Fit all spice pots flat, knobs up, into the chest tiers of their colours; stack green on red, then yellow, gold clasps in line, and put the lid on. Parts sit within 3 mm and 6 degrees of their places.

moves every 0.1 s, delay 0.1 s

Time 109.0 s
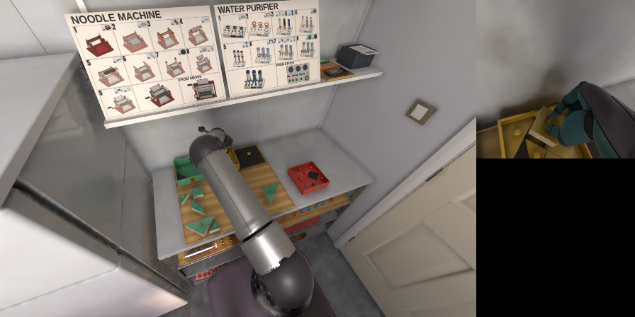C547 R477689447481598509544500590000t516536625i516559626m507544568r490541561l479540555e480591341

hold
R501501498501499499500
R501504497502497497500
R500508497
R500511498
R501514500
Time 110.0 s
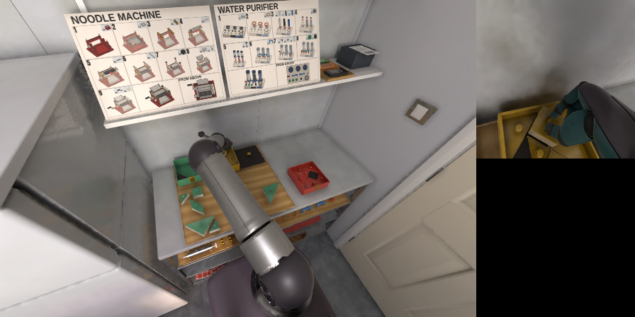C547 R477696446484598510541497591000t516536625i516559626m507544568r490541561l479540555e478596341

R501505500
hold
Rt499505499i500495498
R501499499
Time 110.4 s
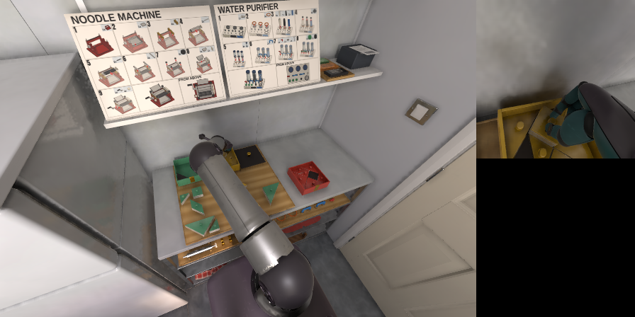C547 R477699446484598510541497591000t516536625i516559626m507544568r490541561l479540555e478599342

hold
R501502499
R501507499
R501511499
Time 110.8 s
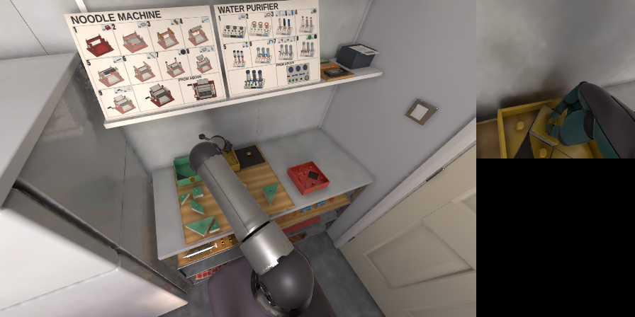C547 R477699446484598510541497591001t515536625i516559625m507544568r490541561l479540555e478599342

R501511499
R501507499
hold
hold
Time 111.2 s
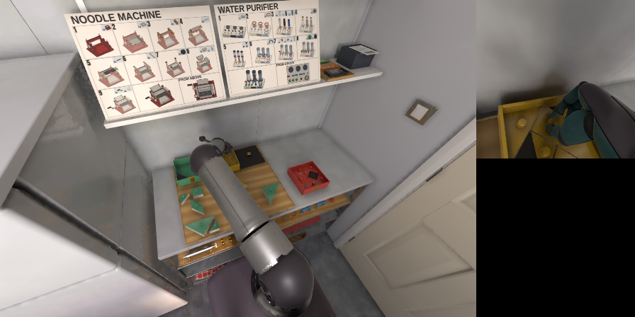C547 R477703446484598510541497591000t515536625i516559625m507544568r490541561l479540555e478602342

hold
R501500499t500502499i500497499
Rt500499500i500499500
Rt500498500i500502500
Rt500496500i499504500
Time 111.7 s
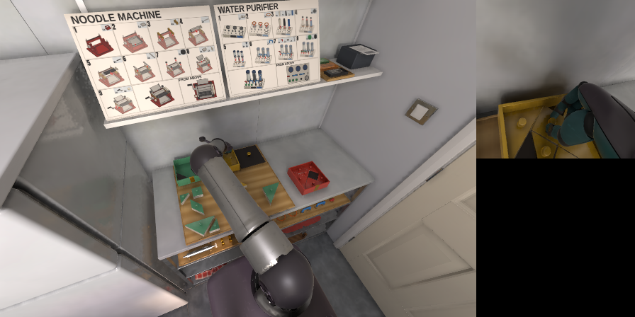C547 R477703446484598510541497591001t515535625i516559625m507544568r490541561l479540555e478602342

R501494499t500491500i499508500m500500502r500500501l500500501
R501487499t500491500m500499503r500499503l500499502
R502474498500501500500t500494500i500503500m500499503r500498503l500498503
R504467494499503498500t500499500m500499503r500499503
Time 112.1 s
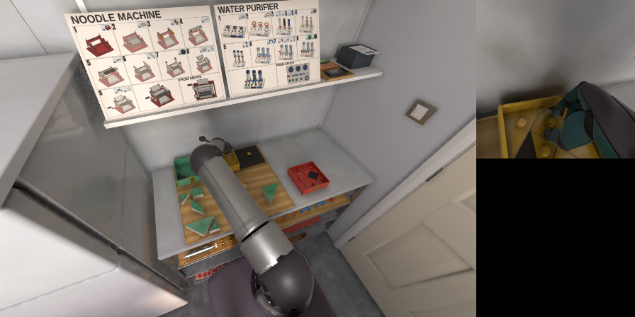C547 R477703446484598510541497591010t515530625i515565626m507544569r490541561l479540555e478601342

R510468483496510493500t500501500m499500502r500500502l500500502
R516476470492518488500t500502500i500499500m499500502r500500502
R524488454487528482500m500501502
R531497444483535479500r500500501l501500501
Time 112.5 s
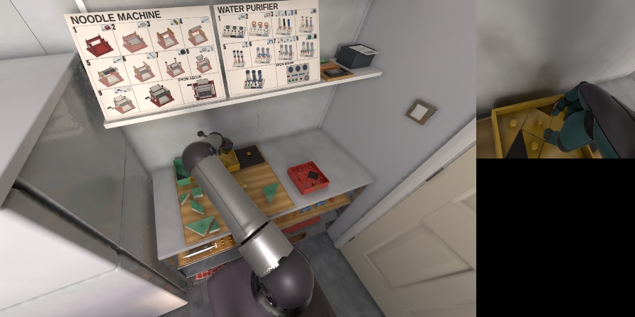C547 R480693442490599508549498587013t515527625i515566626m506543573r490540565l478539559e473595337

R535504438478539478500m500501501
R538507436475541479500
R540509435472541481500
R540510436471540484500
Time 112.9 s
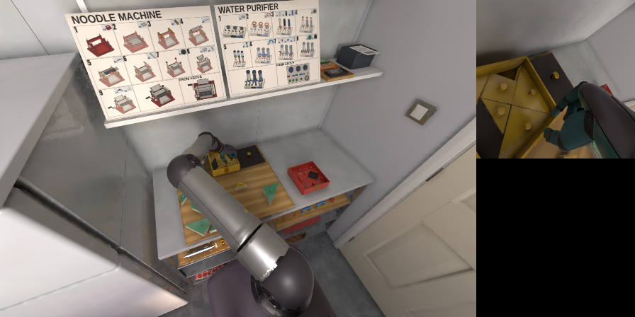C547 R491693422511598484580500560012t515528625i515566626m506543574r490540566l479539560e465602332

R537513442472536489500
R531516451476530493500
R522517467483521497500
R513517480489512499500
